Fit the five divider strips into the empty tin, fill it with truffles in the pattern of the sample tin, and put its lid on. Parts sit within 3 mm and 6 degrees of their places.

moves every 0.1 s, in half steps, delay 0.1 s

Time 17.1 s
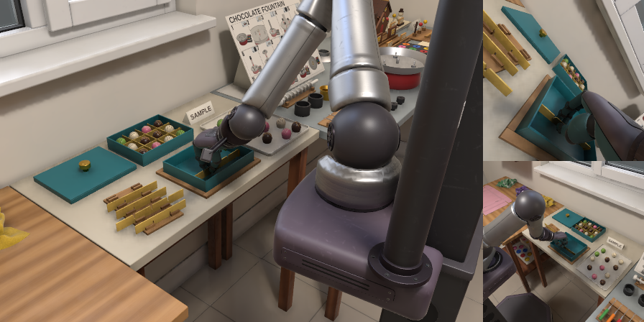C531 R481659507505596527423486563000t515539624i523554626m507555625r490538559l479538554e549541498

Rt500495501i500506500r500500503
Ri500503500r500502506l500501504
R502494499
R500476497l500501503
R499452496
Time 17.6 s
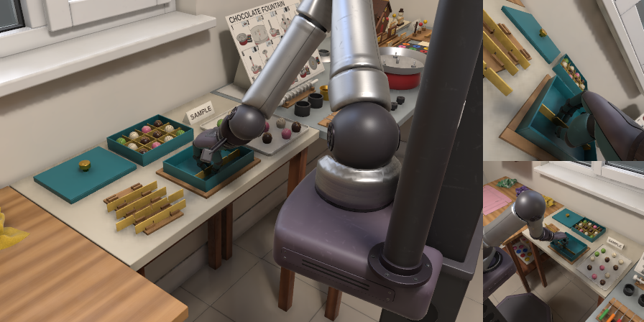C531 R481659507505596527423486563012t515533624i523560625m507561625r490539564l479539558e549541498

R487432480r500500501
R473426460500502500500e481428432
R450448430499502498500e448454451
R433476408499504498500e416488478
R421498392500506497500e389514496
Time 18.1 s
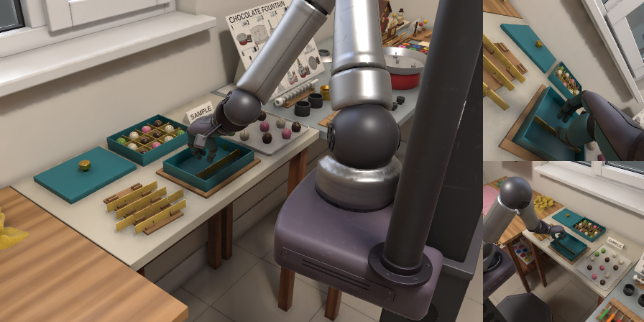C531 R477648502505596527424486563012t515533624i523560625m507561625r490540566l478539559e547529487

R418508387500508497500e374528499
R416508385500508497500e371536494
R416510385500506497500e370540487
R418508387500506497500e373542478
R422508389500506497500e380544470
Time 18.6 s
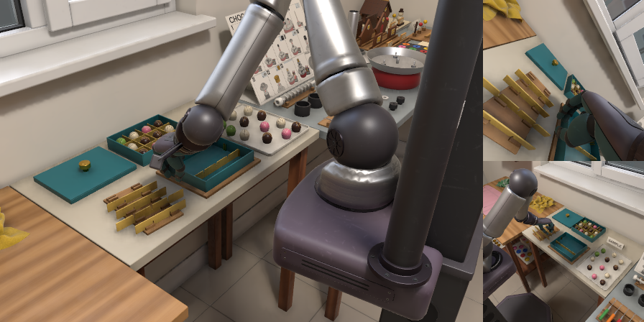C531 R460648480508596527427487567012t515533624i523560625m507561625r490540566l478539559e522534486

R434506405
R450506427499504498500
R470504457
hold
hold
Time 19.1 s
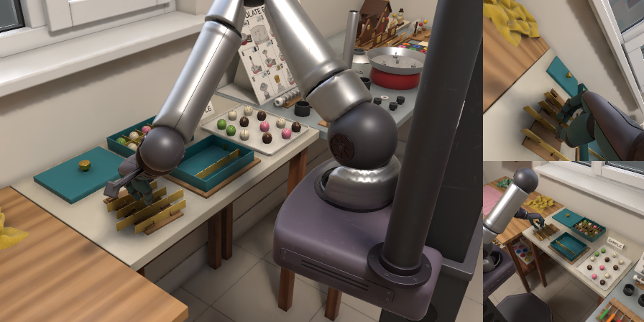C531 R447650461510596526429489569012t515533624i523560625m507561625r490540566l478539559e503541480

hold
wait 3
R502498503
hold
hold
hold
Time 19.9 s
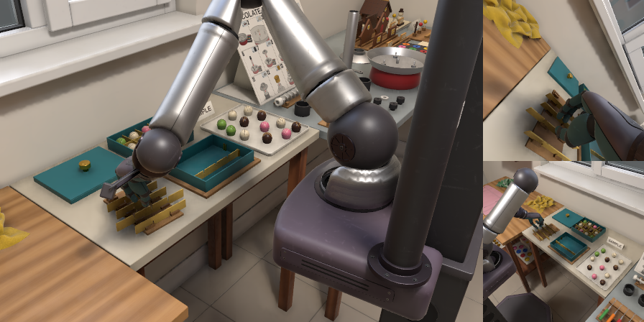C531 R446650461510596526429489569012t515533624i523560625m507561625r490540566l478539559e503542480

hold
R502516503
R504534505
R504546505
R503544500
R503530500501500502500
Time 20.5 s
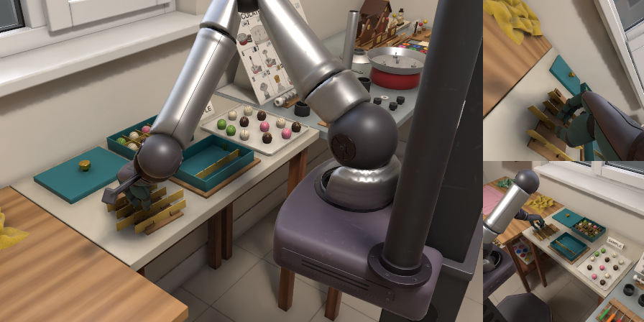C531 R446654462510596526429489569012t515533624i523560625m507561625r490540566l478539559e501545481

hold
hold
hold
hold
Rt500505500i500495500m500496500
hold
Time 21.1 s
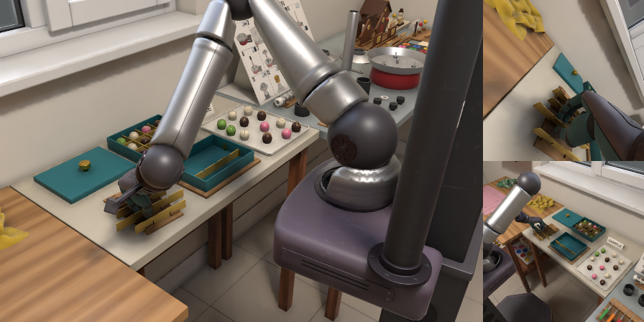C531 R447658462510596527429488569012t515533624i523560625m507561625r490540566l478539559e498547481

Rt500505500i500495500m500496501
Rt500505500i500495500m500496500
Rt500505500i500495500m500495500
Rm500494500
Rt501510496i499495498m499496498
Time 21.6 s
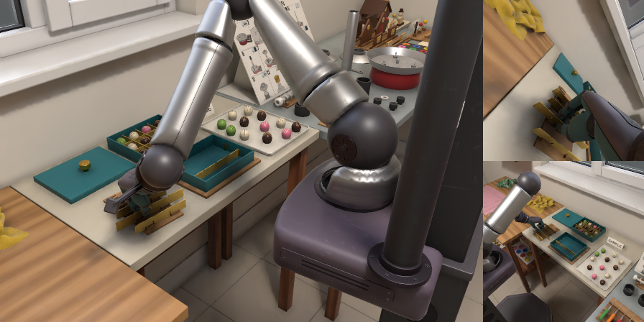C531 R447658462510596526429488569000t515539625i524553626m507554626r490540566l478539559e498547481

Rt503527487i497488494m499490493r500501498l501500498
Rt506540475i495481489m498483488r500500497
Rt507542473i494479488m498481487l501500497
R502486499r500500497
R502462499t507540475i494478489m498480488r500500497l501500497e522476499
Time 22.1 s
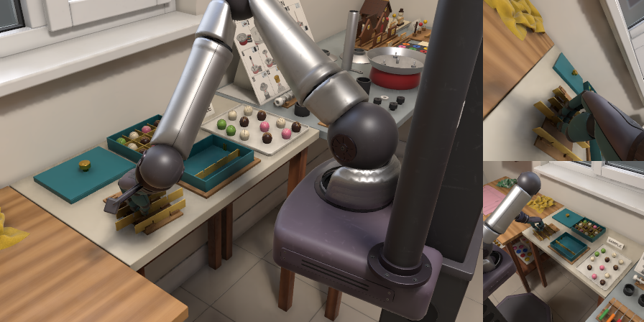C531 R447658462510596526429488569000t515543623i524553625m506554625r490540563l479539557e498547481

R506434508r500500497e546454498
R514414525r500500497l500500498e573434500
R527422552500498500500r500501497l500500498e595430506
R542450586500496500500e604444519
R557482612500492500500r500501498l500501498e610462530
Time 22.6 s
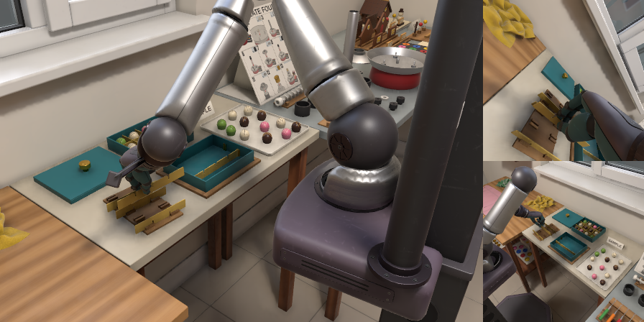C531 R449645466510596527428488569000t515543624i525552625m506554625r490540559l479539554e508538481

R563502628500492500500e608474534
R567510632500492500500e606482531
R567512632500492500500i493478488r499501499l500501499e603488528
R567514630500492500500e600494523
R566512628500492500500e596500521
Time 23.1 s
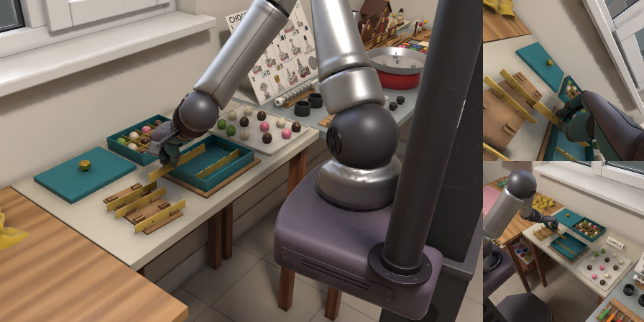C531 R461646493508596527425489565000t515543624i524552625m506554625r490541557l478541552e530532487

R560512617500494500500r500502499l500501499e582502516
R549508596e567504512
R535506566500496500500
R519502536
hold
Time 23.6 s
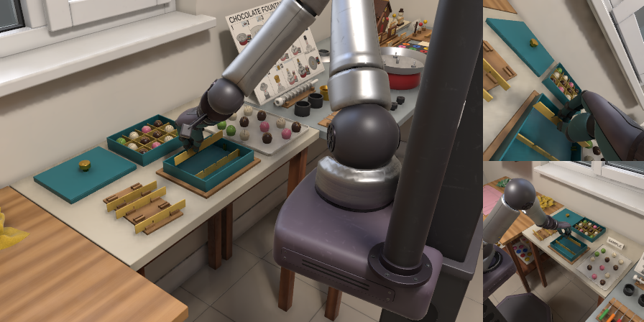C531 R471648513508596527422489562000t515543624i524552625m506554625r490543556l478542551e546532490

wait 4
R500498497
R499498496
hold
hold
hold
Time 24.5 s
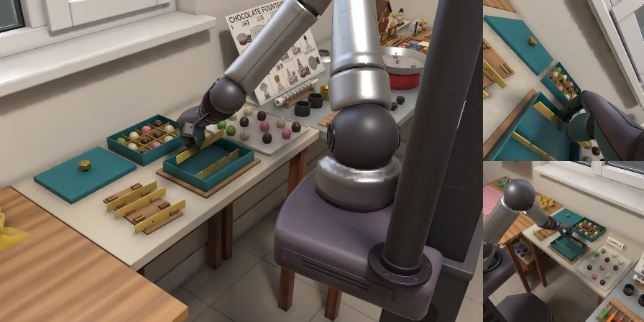C531 R472648514508596527422489561000t515543624i524552625m506554625r490543556l478542551e547532490

hold
Rt508540475i494477487m498480487r500496502l502497503
hold
Rr500496502l502497503
Rr500498501
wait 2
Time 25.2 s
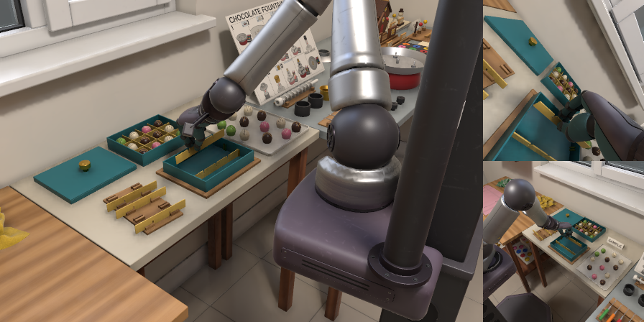C531 R472648514508596527422489561000t515543624i523552625m506553625r490538559l480538554e547532490

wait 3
R503500498500500503500
R503504498500500507500
R504506499498502511500
R506506501498502514500
R506506501498502514500
R504508499
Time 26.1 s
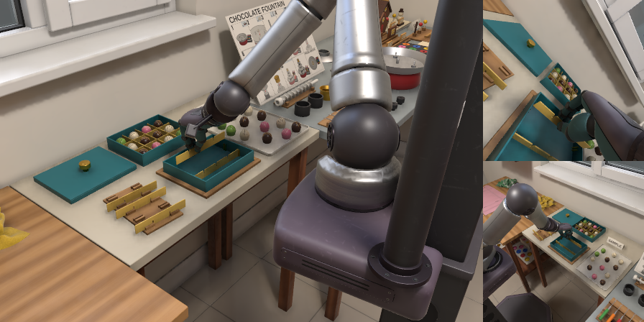C531 R472649514502597526423485562000t515543624i523552625m506553625r490538559l480538554e550535493

R503510500
R503508500
R504504502
R504502502
R504502502502500499500
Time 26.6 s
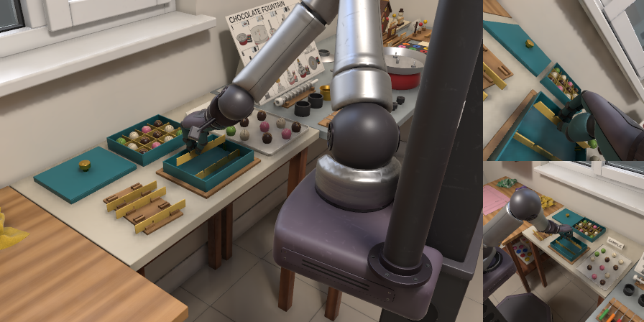C531 R472651514499597526424483562000t515543624i523552625m506553625r490538559l480538554e553538495

R503504500503500498500
R502506499505500496500
R500508497506500495500
R500510497
R500514497503500498500
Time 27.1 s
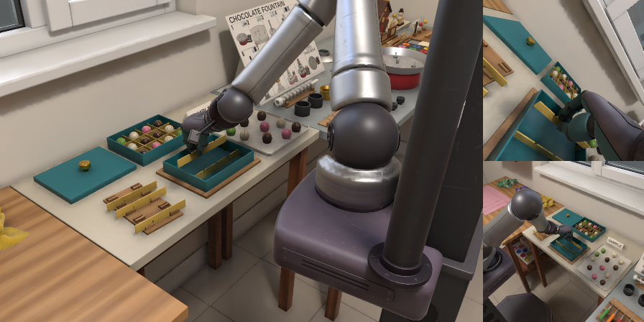C531 R473652515501596528423483562000t515543624i523552625m506553625r490538559l480538554e551539496

R500514497
R500514497502500499500
R500514497
R502514499
R502514499
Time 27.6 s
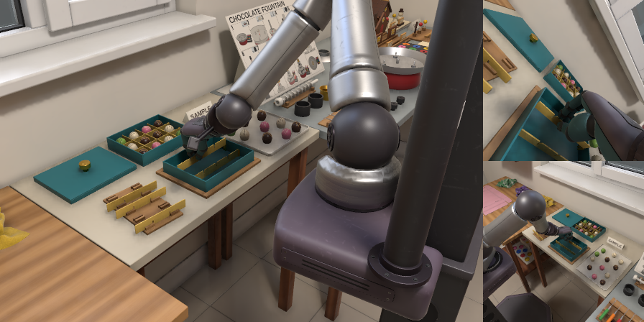C531 R472655514502596529423483562000t515543624i523552625m506553625r490538559l480538554e549541498

R502514499
R502512499
R502512499
R502510499e504516512
R502508499
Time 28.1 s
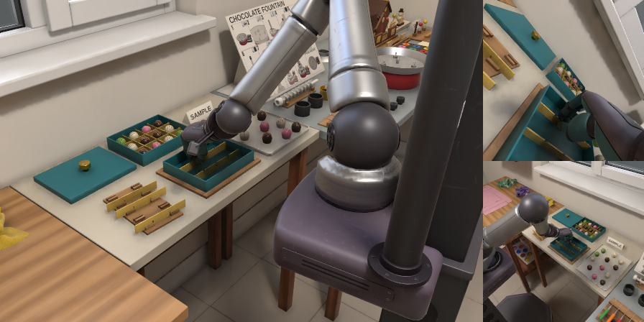C531 R473658515502596529423483562000t515543624i523552625m506554625r490538559l480538554e548544500

R502506499
hold
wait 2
Rt504522490i498488494m499489494l500500501
Rt501500500i500499500m500499500l500500501
Rt500498500i500502500m500502500l501500500
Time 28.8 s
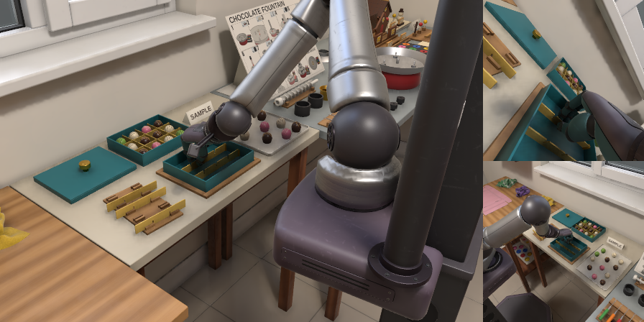C531 R473659515502596530423483562000t515542624i523553625m506554625r490538559l479538554e549546501

Rt500496500i499504500m500504500l501500500
Rt500493500i500507500m500507500r500500501l500500501
Rt500492500i500507500m500507500r500501503l500500503
Rt500495500i501504500m500503500r500500503
Rr500502505
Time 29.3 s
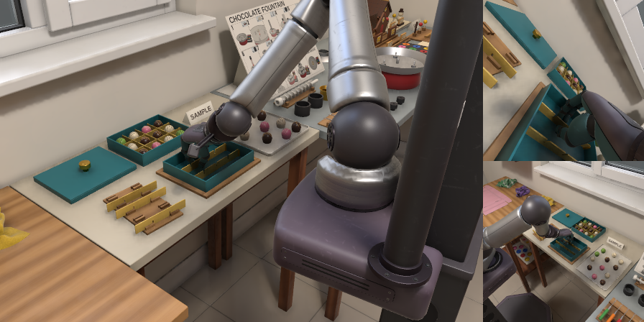C531 R473659515502596529423483562012t514534624i523561625m506562625r490539561l479538556e549546501

R502488499m500498500l500500501
R502468499i500499500l500500501
R495446494r500500502
R487426482l500501501
R466432461499502498500e472438449
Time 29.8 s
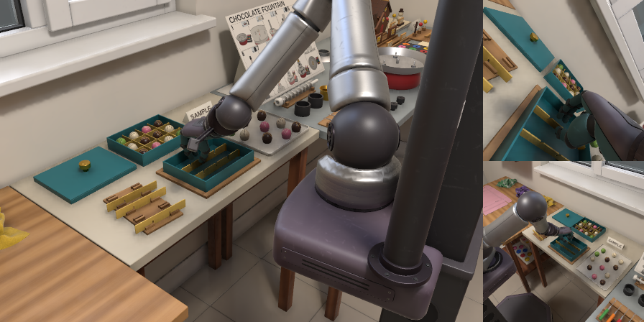C531 R472654514502596530423483562012t515533624i524560625m506560625r491540565l479538558e549542499

R443456438499504498500l500501501e439466466
R423484418498506497500l500500501e410498487
R414502409499508496500e394516495
R412508403498508494500e386526495
R412508403499508496500e386530491
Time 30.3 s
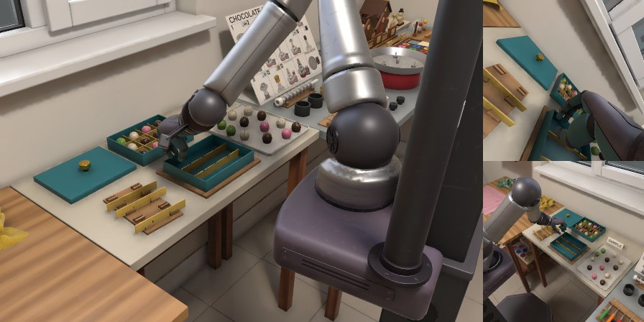C531 R459648501505596528425485565012t514533624i524560625m506560625r491540566l478539559e537536492

R414508405498506497500e388534484
R415508406498506497500e392536479
R425508416498506497500e403534478
R440506433e423528478
R461504454499504498500e448522484
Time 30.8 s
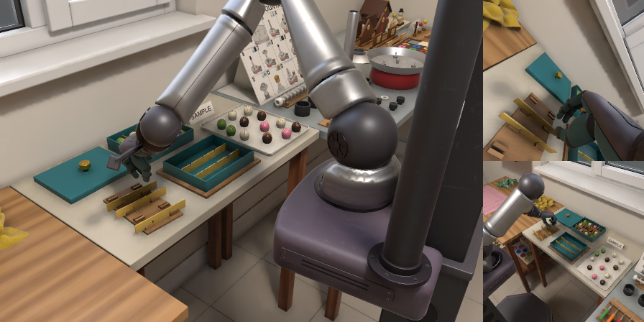C531 R442650482509596527428488568012t514533624i524560625m506560625r491540566l478539559e514542489

hold
R493500490
hold
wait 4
R502498503
hold
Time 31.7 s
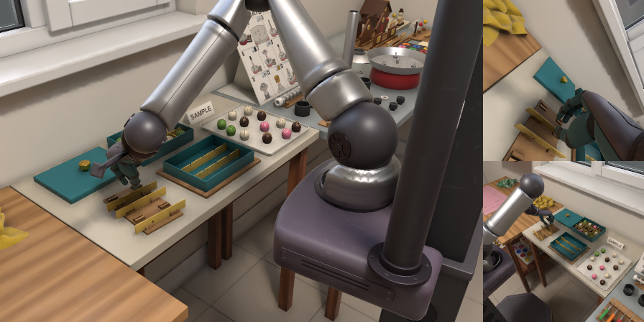C531 R438650478510596526429489569012t514533624i524560625m506560625r491540566l478539559e508545487

hold
hold
hold
R503516500
R503534500
R503546500
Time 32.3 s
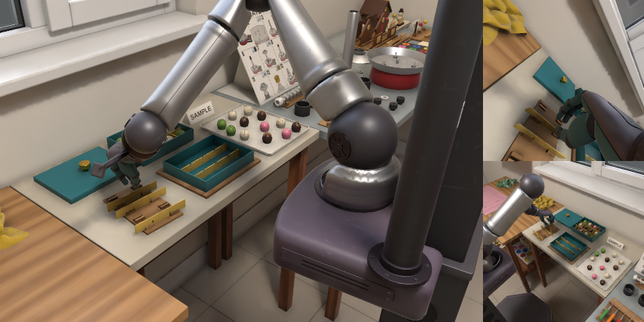C531 R438651478510596526429489569012t514533624i524560625m506560625r491540566l478539559e508545487

R503544500
R503530500
hold
hold
hold
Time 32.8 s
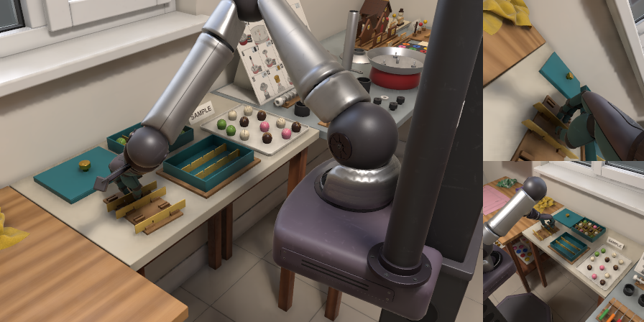C531 R438658478510596526429489569012t514533624i524560625m506560625r491540566l478539559e504550488

hold
Rt501504500i500495500m500496500
hold
Ri500495500m500496500
Rt500503501i500494500m500496501
Rt500503501i500495500m500496501
Rt500504500m500495500
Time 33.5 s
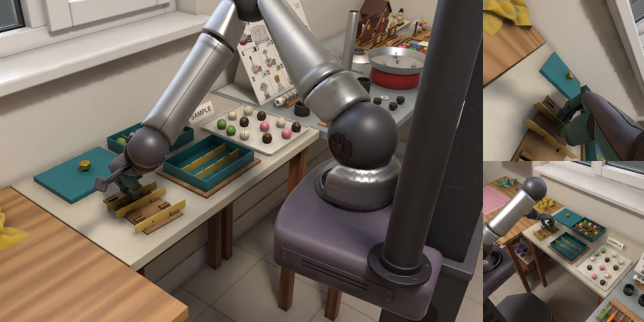C531 R438658478510596526429489569003t515537624i524554626m506555625r491540566l478539559e504550488

R500486500i500498499
R502464499t501517493i497490496m499492495r499501499l500501499
R505436504500496500500t504533483i495483492m498485490r500500497l501501498e538456494
R512412509500490500500t507543473i493477488m498480486l501501497e561438492
R523416520500480500500r500500497e583434498
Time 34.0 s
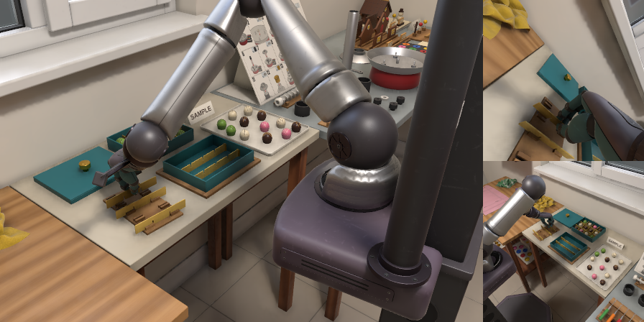C531 R438654478510596526429489569000t515540624i524551625m506552625r490540565l479539558e506547488

R537444532500468500500m497480487r500500497l500500498e595444506
R548474541500458500500t507541475r500500497l500500498e601460514
R554496545500454500500t507540475r500500497l500500498e603474520
R555502546500452500500e603482520
R555504546500450500500r500501497l500501498e604488519
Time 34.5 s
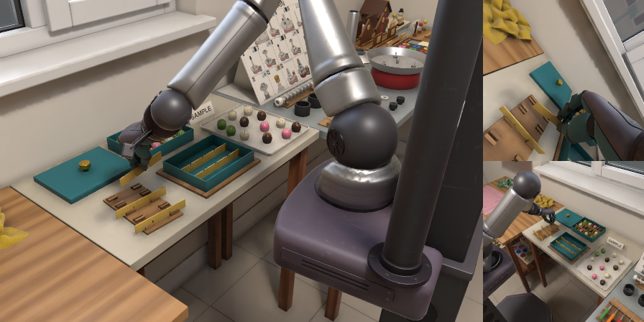C531 R445643485504596528415489552000t515541624i524551625m507552625r491540560l479540555e525536489

R555504546500450500500
R556506545500450500500
R555506546500452500500r499501498l500501498
R556504548500452500500
R556504548498450501500
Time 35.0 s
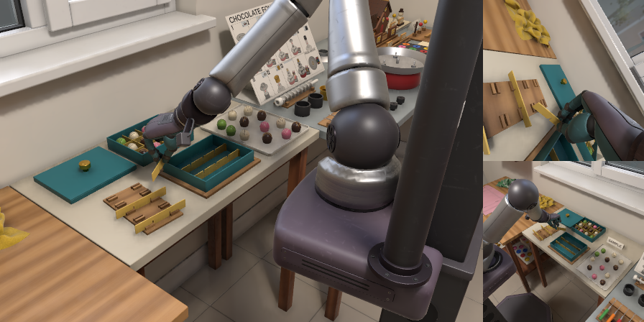C531 R455644494495596528402489519000t515541624i524551625m507552625r490541557l478541552e546534492

R556504548498450501500r500502499
R555506546498450501500
R553504548500452500500
R553504548500450500500
R555504546500450500500
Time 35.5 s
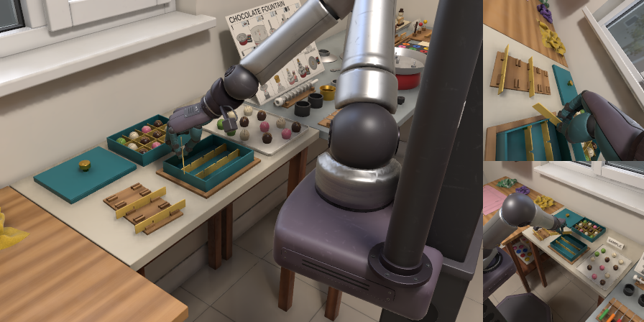C531 R466646504485596524402489484000t515541624i524551625m507552625r490543556l478542551e563537493

R555506546500450500500e536522508
R555506546500452500500
R553504548500452500500
R553504548499452498500
R553504548499450498500
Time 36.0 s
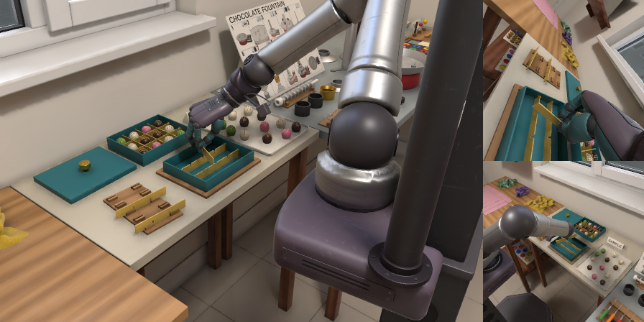C531 R476647514477596518413489451000t515541624i524551625m507552625r490543556l478542551e571542495

R552506546499450498500
R547504542500456500500
R538504534500464500500
R527502522500476500500
hold
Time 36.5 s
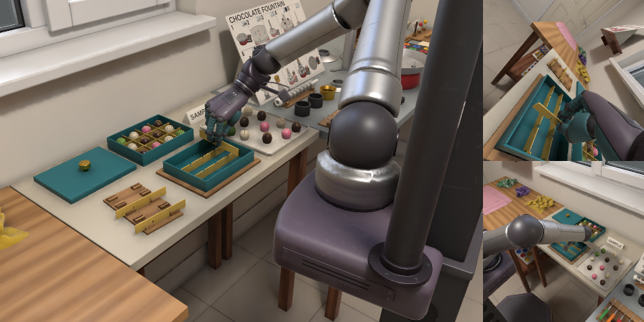C531 R486648523473596509434489426000t515541624i524551625m507552625r490543556l478542551e573549499

Ri493477487
R502498499
hold
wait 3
R499498496
hold
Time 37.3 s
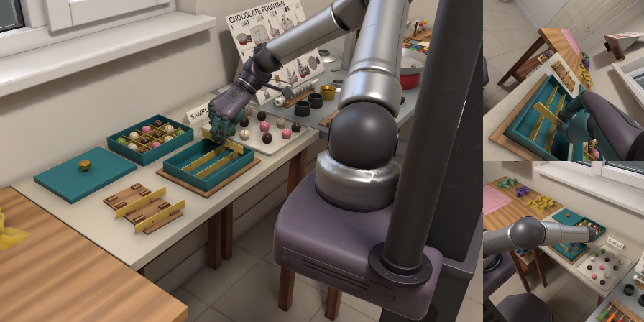C531 R488648525473596508438489422000t515541624i523551625m507552625r490543556l478542551e573550500

hold
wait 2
Rt508540475r500496502l502497503
hold
Rr500496502l502497503
Rr500498501
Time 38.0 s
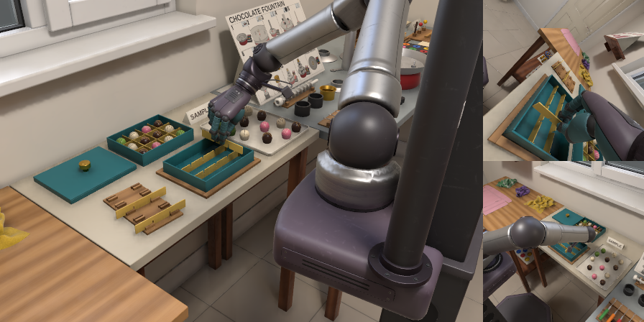C531 R488648524473596508438489422000t515541624i523551625m507552625r490539558l479538553e573550500

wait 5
R500500497
R497504500500500503500
R496508501499500506500
R496512501499500508500
R498512501499500506500
R502510499
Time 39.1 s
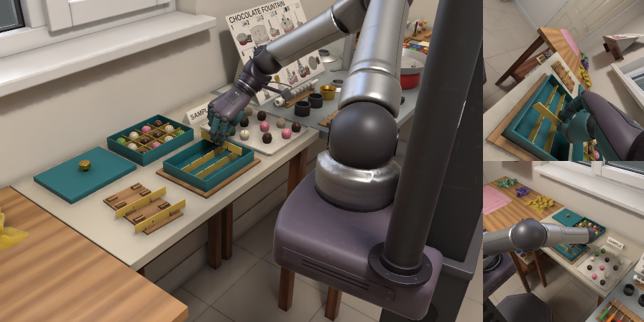C531 R487649525471595507438487422000t515541624i523551625m507552625r490538559l480538554e573552501

R502508496
R504504495
R504502495
R504502495499500498500
R502502496498500497500
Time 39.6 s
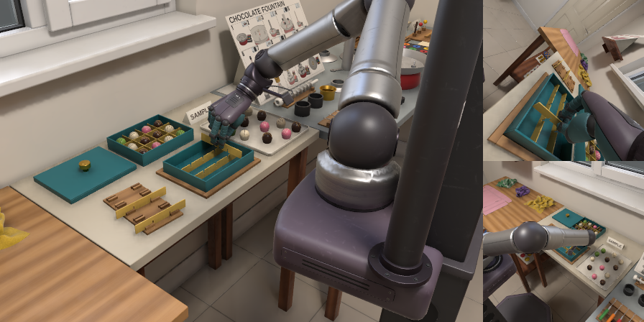C531 R487651525469595507438486422000t515541624i523551625m507552625r490538559l480538554e574553502

R500504497495500494500
R500506500494500492500
R498510501
R500512500496500495500
R499514498
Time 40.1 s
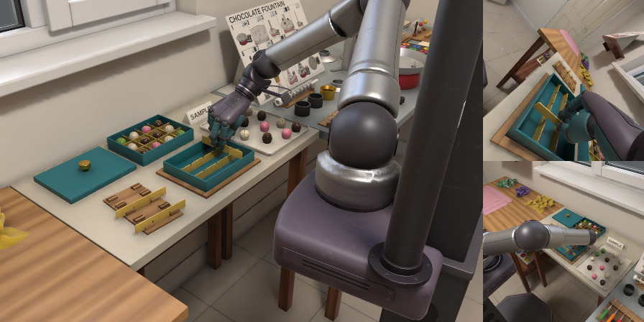C531 R487652525473596504438486423000t515541624i523551625m507552625r490538559l480538554e572554503

R500514497
R500514497
R500512497
R500512497
R500512500
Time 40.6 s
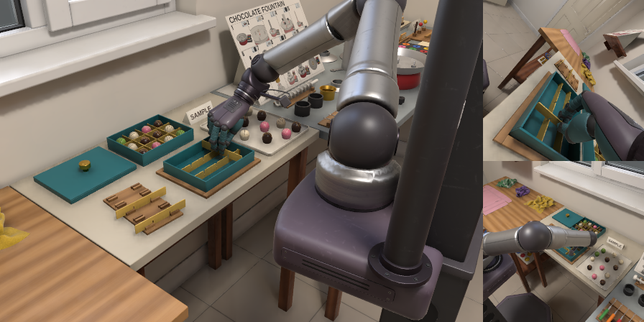C531 R487656524474597503438486423000t515541624i523551625m507552625r490538559l480538554e571556504

R502512499
R502512499
R500510497
R500510497
hold
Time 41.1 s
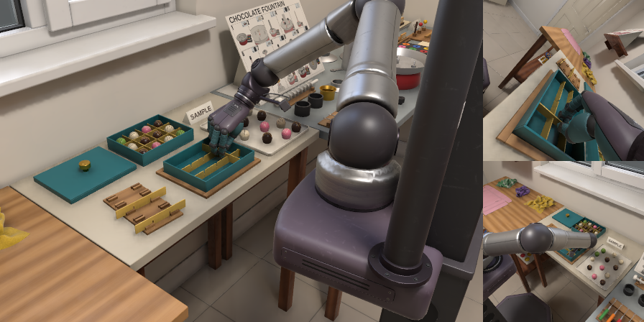C531 R487658525474597503438486423000t515541624i523551625m507552625r490538559l480538554e571558505

hold
hold
Rt507538477i494478488m498481488l500500501
Rt503520491i497489495m499490495l499500500
Rt500499500i500501500m501500500l501500500
Rt500498500i500502500m500502500l501500500
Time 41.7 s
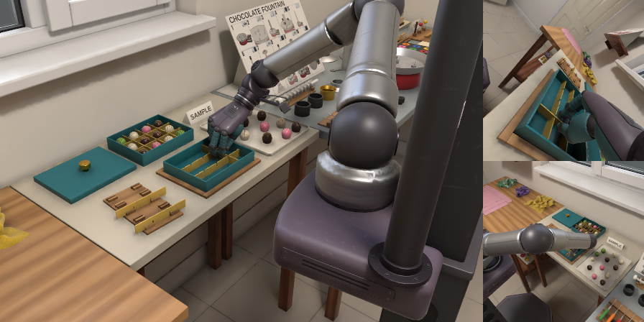C531 R487659524474597503438486423000t515540624i523551626m507552625r490538559l479538554e570558505

Rt500496500i500504500m500504500l501500500
Rt500494500i501509500m500508500r500500501l500500501
Rt500493500i500508500m500507500r500501503l500501503
Rt500497500i500505500r500500503l500500503
Rm499501500r500502505
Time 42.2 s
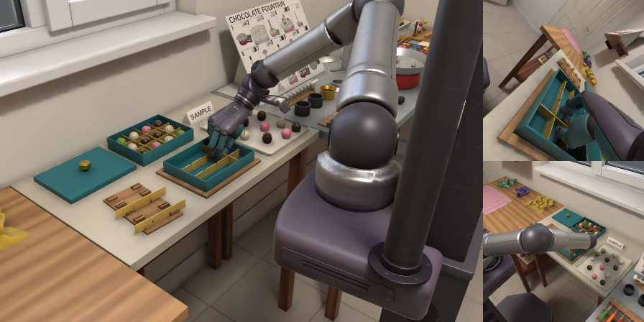C531 R487659524474597503438486423013t515533624i524560626m507560625r491538561l479538556e570558505

R500484497l500500502
R500462497
R497438492502504499500
R490424483502512499500r499500501l500501501
R477434470502524499500
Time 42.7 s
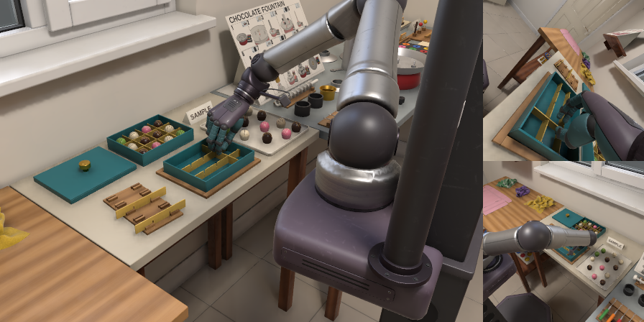C531 R487653524475597504437486424013t515533624i523561626m506560625r491540565l479538558e571555504

R466460455500536500500
R459484446500544500500
R458498444501548502500
R458502444503548500500
R457502442503548500500
